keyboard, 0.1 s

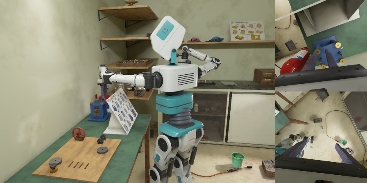R 444 320 1869, 0 100 0, 81 0 58, 128. L -310 464 1696, 0 100 -1, -36 -1 -93, 36. Base. Camera 659, -1 24 97, 100 2 0

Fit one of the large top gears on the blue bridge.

L> a4 r1 s25 q2 z6
